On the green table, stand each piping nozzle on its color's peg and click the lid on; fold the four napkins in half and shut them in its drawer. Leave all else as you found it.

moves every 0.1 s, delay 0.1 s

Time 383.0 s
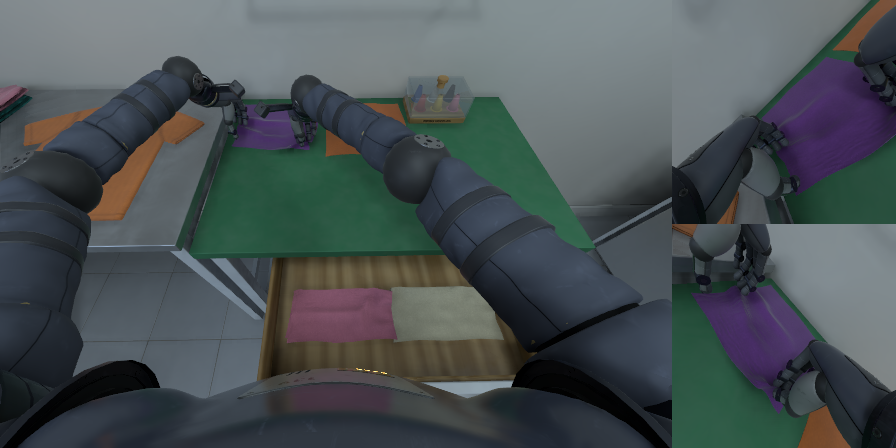C557 R474623403500600502470498595000t515532623i521546624m505546625r487547622l472549609e528565314 L430617410500600501483501401048t514485625i521422626m504421625r488421621l472419609e403567309 E500557

hold
hold
hold
L500500501
hold
hold
hold
L500500500
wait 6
L499501500
hold
hold
hold
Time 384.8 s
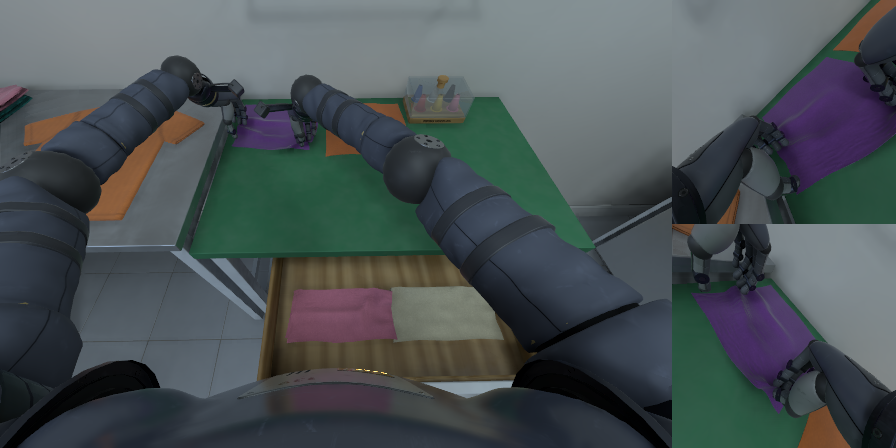C557 R474623403500600502470498595000t515532623i521546624m505546625r487547622l472549609e528565314 L429617409500600501483501401048t514485625i521422626m504421625r488421621l472419609e402566309 E500557

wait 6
L500501500
hold
hold
hold
L500501501
hold
L500502501
L500504500
L500507500
L500509501
L500510501
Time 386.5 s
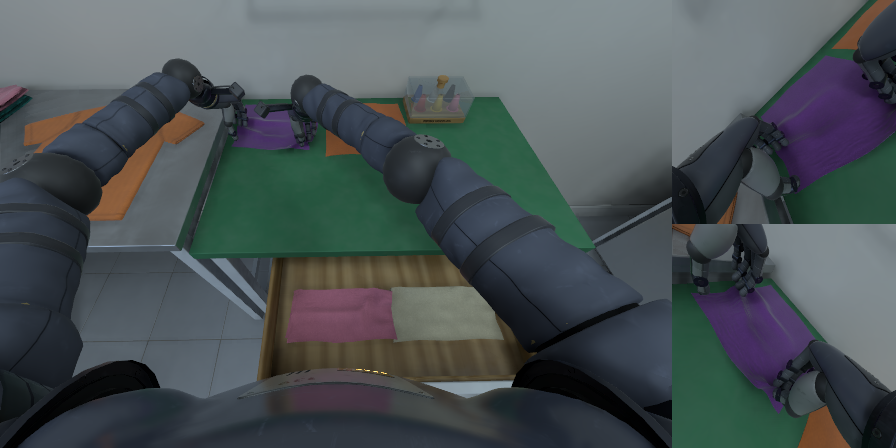C557 R474623403500600502470498595000t515532623i521546624m505546625r487547622l472549609e528565314 L429618409500600501483501401048t514485625i521422626m504421625r488421621l472419609e402567309 E500557

L500508501
L500506500
L500504500
hold
hold
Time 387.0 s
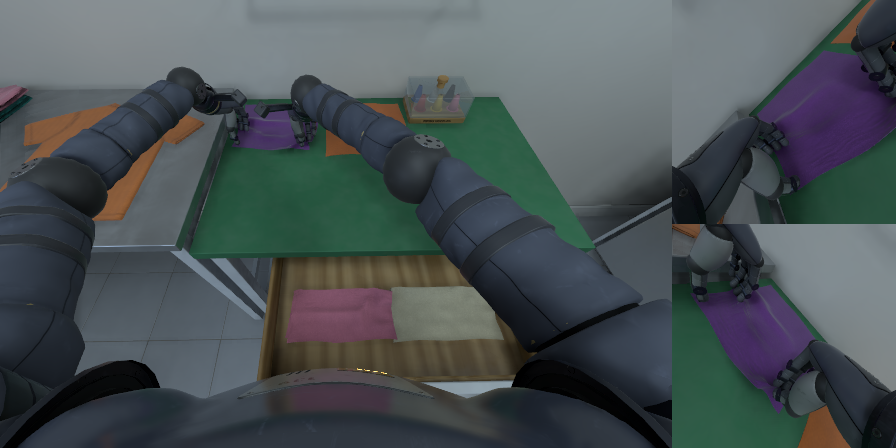C557 R474623403500600502470498595000t515532623i521546624m505546625r487547622l472549609e528565314 L429622409500600501483501401048t514485625i521422626m504421625r488421621l472419609e403569309 E500557

hold
hold
hold
L500501502
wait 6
Lr499499501
hold
hold
hold
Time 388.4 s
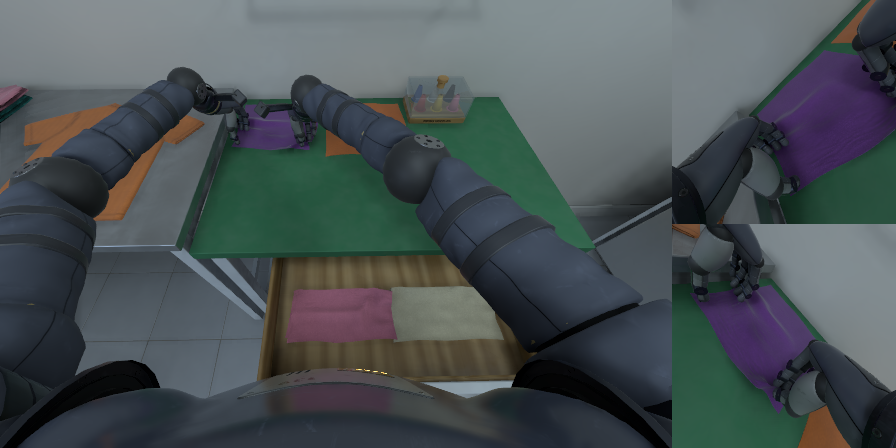C557 R474623403500600502470498595000t515532623i521546624m505546625r487547622l472549609e528565314 L429622409500600501483501401048t514485625i521422626m504421625r487421622l472419609e403569309 E500557

Lr500501500
hold
Lr501501499
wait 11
L500502500
L500504500
L500505501
L500505501
L499505501t501499500
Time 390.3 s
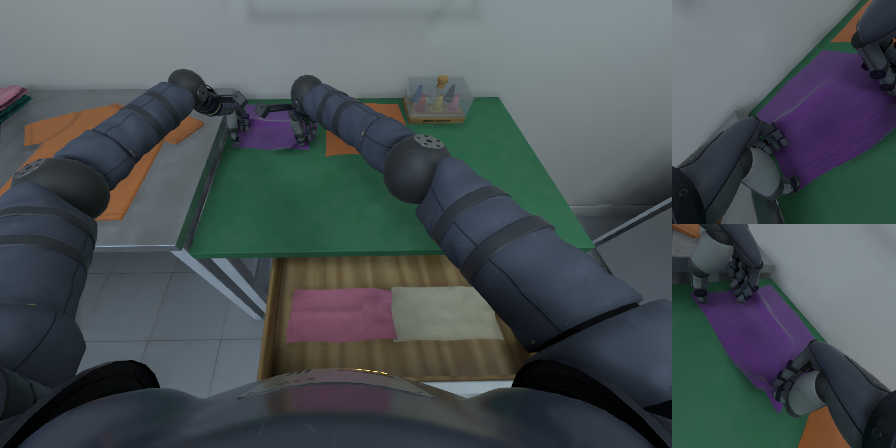C557 R474623403500600502470498595000t515532623i521546624m505546625r487547622l472549609e528565314 L429623410500600501483501401049t514486625i521422626m504422625r488422621l472419609e404569309 E500557

L499506500
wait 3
Lt501498500
hold
Lt501497500i500503500m500503500r500502500l500502500
Lt501495500i500506500m500505500r500504500l500504500
Lr500504500l500504500
L499506499i500506500m500505500r500505500l500505500
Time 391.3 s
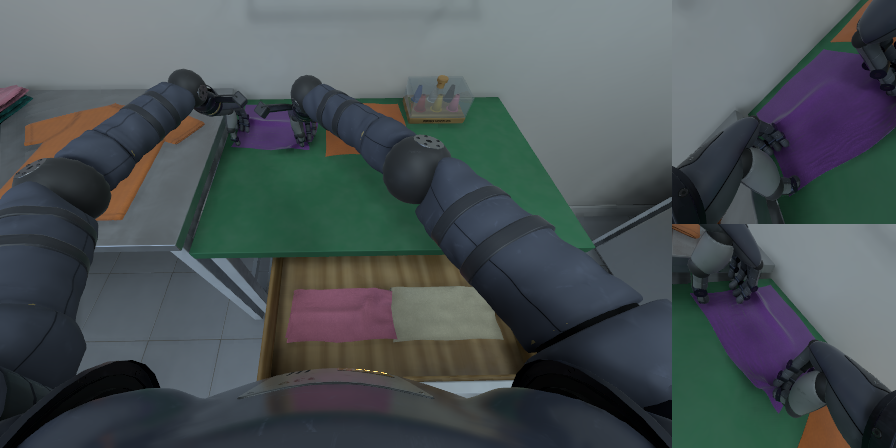C557 R474623403500600502470498595000t515532623i521546624m505546625r487547622l472549609e528565314 L429623410500600501483501401045t515485625i521425626m504424626r488424621l472422609e404569309 E500557

Lt500494500i500507500m500505500r500504500l500505500
L499506499i500507500m500505500r500504500l500505500
Lt500494500i500508499m500506500r500504500l500505500
L499507498t500493500i500504499m500505500r500504500l500505500
Li500502499m500506500r500504500l500505500
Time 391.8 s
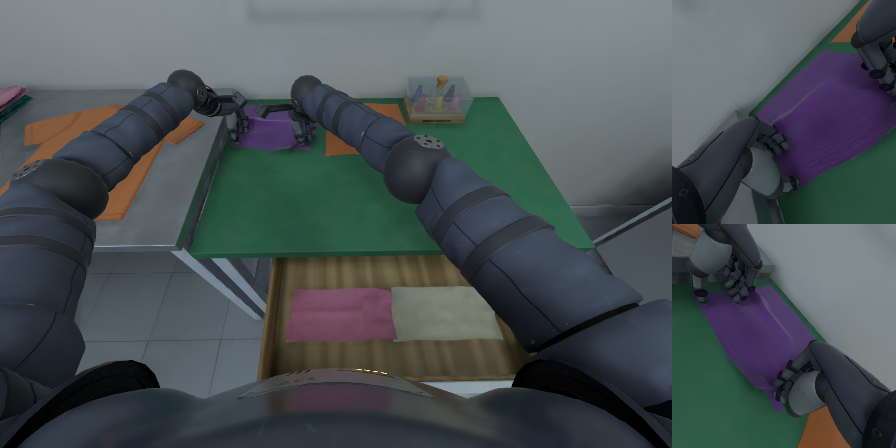C557 R474623403500600502470498595000t515532623i521546624m505546625r487547622l472549609e528565314 L429623409500600501483501401034t514482625i521433626m504432626r488432621l472430609e403570308 E500557

L499507499t501493500m500506500r500504500l500505500
Lt501492500m500506500r500504500l500505500
L499506499m500506500r500504500l500506500
Lt500497499m500506500r500504500l500506500
L500507500m500506500r500504500l500506500
